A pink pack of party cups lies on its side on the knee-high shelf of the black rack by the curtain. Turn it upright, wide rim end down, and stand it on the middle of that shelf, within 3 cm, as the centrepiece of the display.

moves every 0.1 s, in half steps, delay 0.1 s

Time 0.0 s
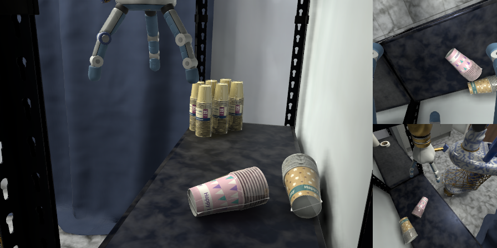C518 R483521374500600500589500545142t500418647i571541647m429541647e407429375

hold
R502504501500496500500
R507510504498488499500
R515520504500478497500
R519526506498470496500
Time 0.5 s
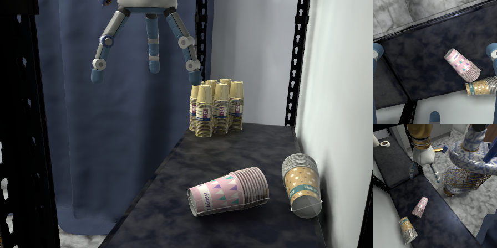C518 R485522375501600499586500550142t500418647i571541647m429541647e408430375

R522530505498466496500
R522532508498464496500
R523532507498462493500
R523534507498462493500
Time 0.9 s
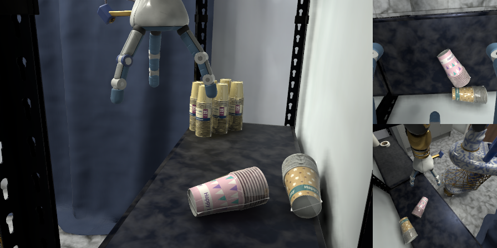C518 R489529376504600499571498571142t500418647i571541647m429541647e412433374

R522534508497462495500
R523534507498462496500
R523532507500462494500
R523532507498462493500
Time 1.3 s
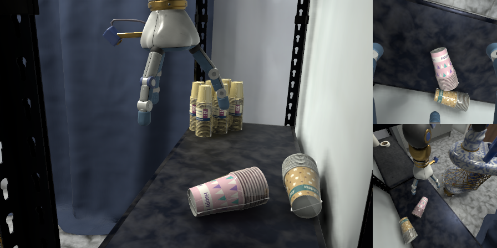C518 R495536377508600499548497588142t500418647i571541647m429541647e416437372

R522534508498464493500
R522534508497464495500
R523534507497462495500
R523534507500462494500
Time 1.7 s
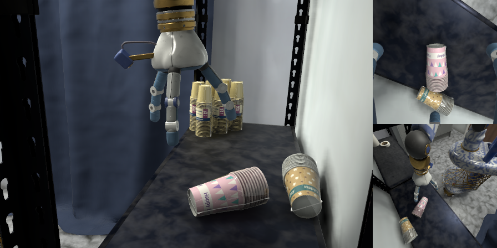C518 R500544379512599499522498598142t500418647i571541647m429541647e421442370

R522534505500462494500
R523532507498462493500
R522534508497462495500
R520536507498464496500
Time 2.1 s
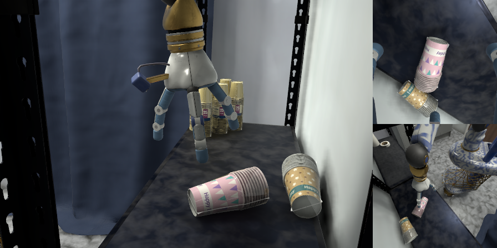C518 R505551380515599502493499600142t500418647i571541647m429541647e425448367

R519534506500466494500
R517530504498468493500
R515522504498474496500
R510518503500480497500
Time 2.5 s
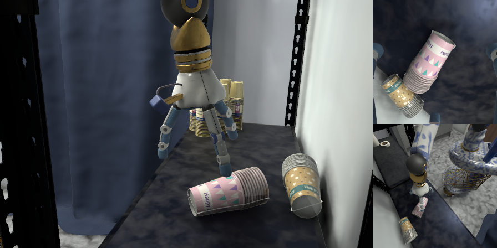C518 R508557382517598504471501596142t500418647i571541647m429541647e429455364

R506512502500488497500
hold
hold
R500498500
hold
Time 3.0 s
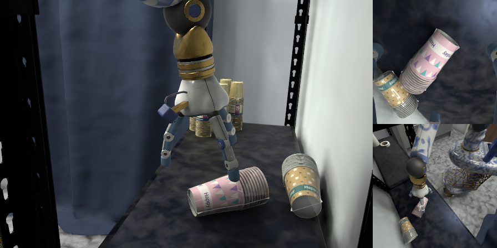C518 R510560382518598506461502592142t500418647i571541647m429541647e430457363

hold
R500498500
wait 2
R502502501
R509518508t500506500i495497500m505497500
R517536517500498500500t500512500i490494500m510494500
R520554520i490494500m510494500
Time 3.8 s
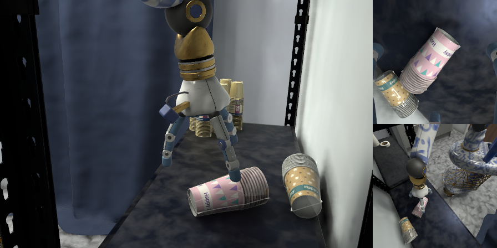C518 R511561383518598506462502592142t500419647i570540647m430540647e431459364

R520564517t500509499i491495499m509495499
R517562511t500506500i491495500m509495500
R512552505t500506500i490495500m510495500
R506536502t500506500i490494500m510494500
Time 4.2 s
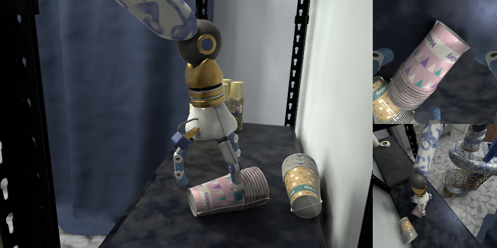C518 R515574386518598506461502592117t500433646i557533647m443533647e437469367

R503522500t500507500i490494500m510494500
Rt500507500i490494500m510494500
R500502500t500508500i490494500m510494500
Rt500508500i490494500m510494500
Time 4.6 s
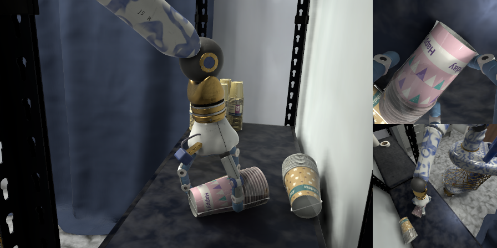C518 R516579386518598506461502592094t500440647i546526647m454526647e438474367

Rt500509500i490494500m510494500
Rt500499500i498499499m503498499
Rt500504500i496497499m506495499
R500500500t500507500i493495498m509493498
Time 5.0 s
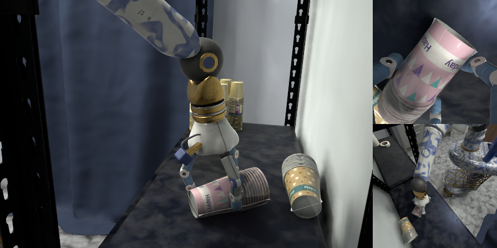C518 R516579386518598506461502592081t500444647i538522647m461524647e438473367

R500498500t500509500i494495499m508493498
R500490500496498502500t500513499i491494498m511490497
R500478500490494502500t500513499m510490498
R499462504482486503500i493494499m510489498
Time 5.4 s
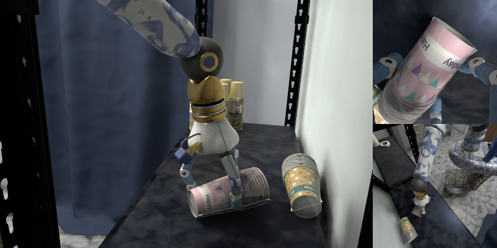C518 R516579386518598505460503592078t500444647i535521646m463523646e438473368

R500448506476480503500t500511500
R502448510473478504500
R501458511476480503500i494493499m509488498
R501476508485488503500
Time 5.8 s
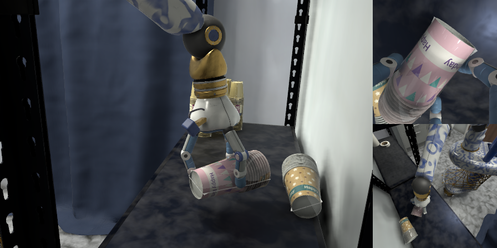C518 R516570387516599494451513586077t500445646i535521646m463523646e437468375

R500490503
hold
Ri495494498m508488497
hold
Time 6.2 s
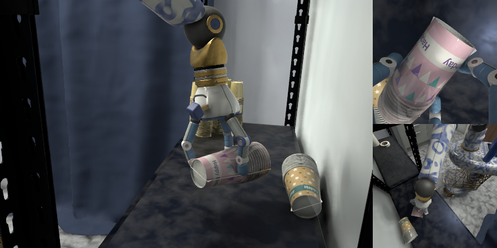C518 R516566388515598486444520580077t500444647i534520646m463522647e437467378

hold
Ri497494499
R499502502
hold
R500500500
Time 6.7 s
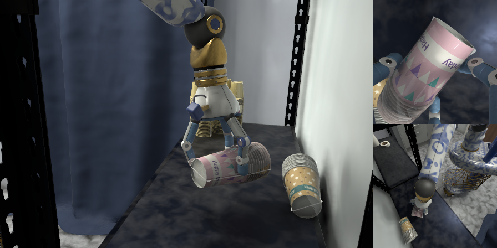C518 R516566388515598486444520581077t500444647i535519646m463521646e437467378

hold
hold
R499494504492494501500
R501488508482486503500
R501486511475480505500i498493499m508490498
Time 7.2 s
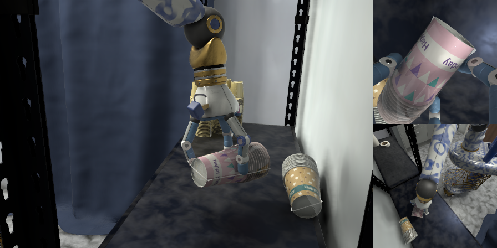C518 R516566389515597482442523578077t500444647i535519646m463521646e437467379

R501490514471476504500
R501492517468476504500
R502492520469476505500
R502492520469476505500
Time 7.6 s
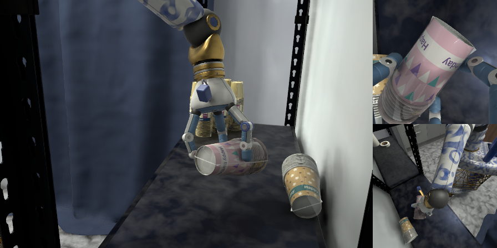C518 R517563391516592465429536560077t500444647i535519646m463521646e438468389

R500494521469474505500
R502496523469474503500
R503496524469476503500
R503496524469476505500
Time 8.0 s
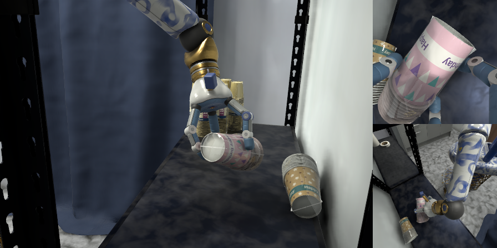C518 R517562395521583448418544537077t500444647i535519646m463521646e438471399

R503498524469476505500
R504498527469476503500
R504498527469476503500
R504498527469474505500
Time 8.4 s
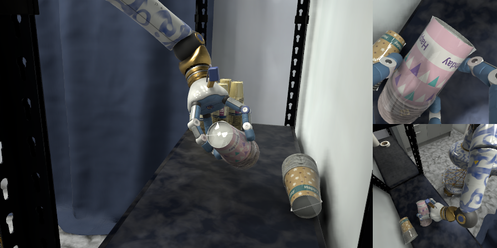C518 R518561400527572437413546515077t500444647i535519646m463521646e437476409

R504500527469474505500
R504500527468476504500
R504502527469476503500
R505502525471476504500
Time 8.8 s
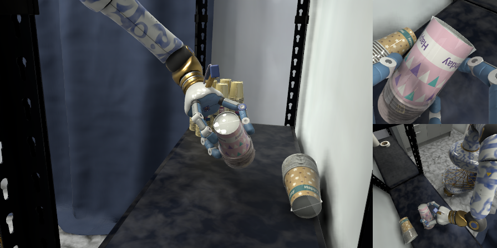C518 R520561406539556427411542485077t500444647i535519646m463521646e435481418

R503504524469474505500
R505504522469474505500
R503504524471474504500
R503504521471476504500
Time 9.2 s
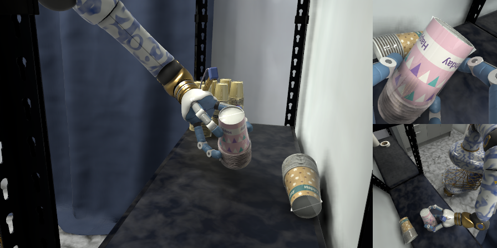C518 R521561411551541424414533460077t500444647i535519646m463521646e433486425

R503506518469476503500
R503508518468474504500
R504508517469474505500
R504508514471476504500
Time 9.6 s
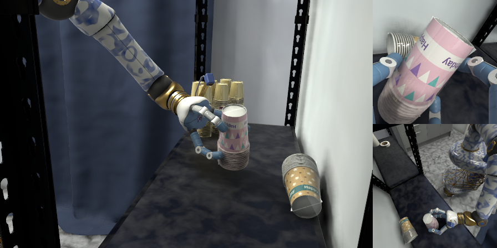C518 R522562416564526427423518439077t500444647i535519646m463521646e430491430

R501510511471476504500
R501510508469476505500
R502510507471476504500
R502514504476480503500
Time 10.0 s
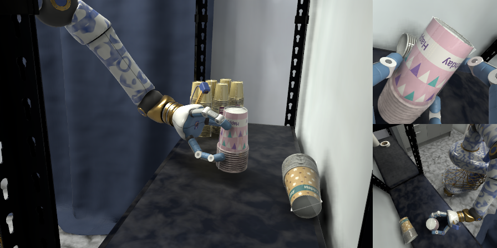C518 R523564418575513435435500424077t500443647i535519646m463521646e428495434

R500516503482484503500
R500518500
R500520500497498500500
R500520500
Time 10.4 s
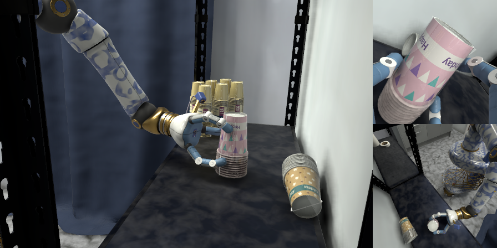C518 R523567419581507442442490419077t500444647i535519646m463521646e426498436

R500516500
R498510499
hold
hold
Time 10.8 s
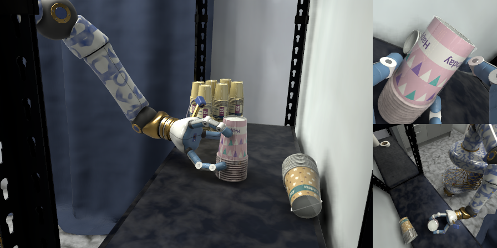C518 R523569419581506441442491419077t500444647i536519646m464521646e426501436

R500504500t500509500i497495500m506493499
Rt500503500i499498500m502497500
R500502500t500499500i501500500m499500500
Rt500498500i501500500m498500500
Rt500498500i502501500m498500500
Rt500498500i502501500m497501500
Rt500495500i506504500m492503500
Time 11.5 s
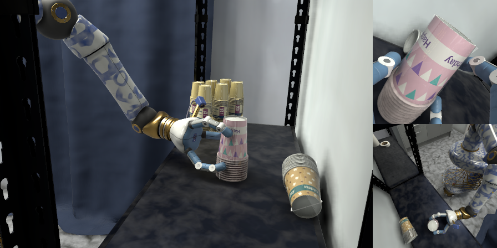C518 R523569419581507441442491419081t500441647i538521647m463523647e426501436

R497500500t500489500i517511500m483508500
R488496505t500486500i519512500m481510500
R476490513t500491500
R457482526t500498499i507504499
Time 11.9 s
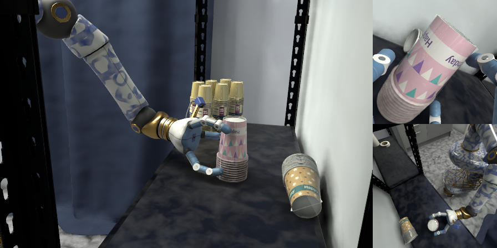C518 R522569420581507441442490419108t500431647i551529647m450529647e426501437

R441476539t500504500e480454520
R429466547t500505500e483444514
R428458551t500504500e490446505
R437454546e494448498
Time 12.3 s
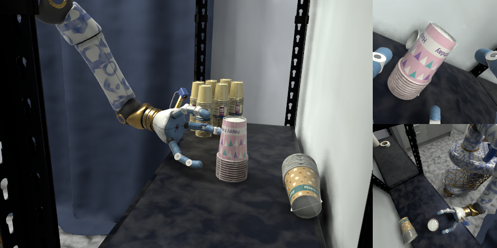C518 R511565427581507442443491419119t500430647i558533646m442533647e422491441

R454458532e498458493
R476474516e500478494
R492490506e500494497
hold
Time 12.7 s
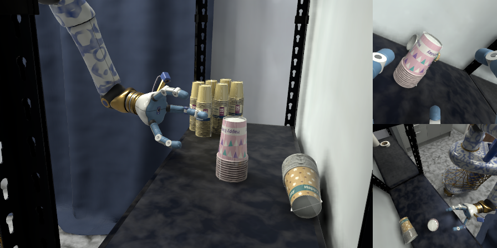C518 R501557434581507442442491419118t500433646i558533646m442533647e422483440

R500500500500500500500
hold
hold
hold
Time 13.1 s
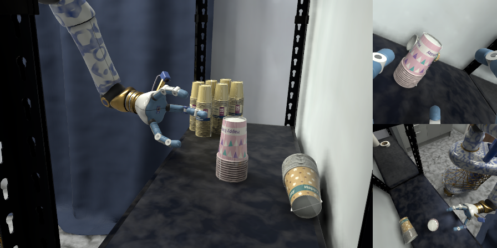C518 R501557435581507442442490419118t500433646i558533646m442533647e422483440

hold
hold
hold
hold
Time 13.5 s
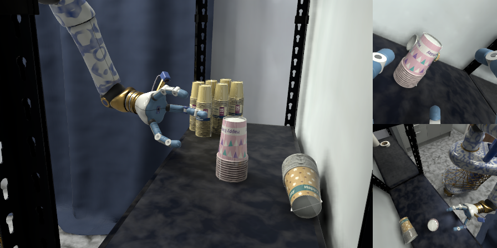C518 R501557435581507441442490419118t500433646i558533646m442533647e422483440

done
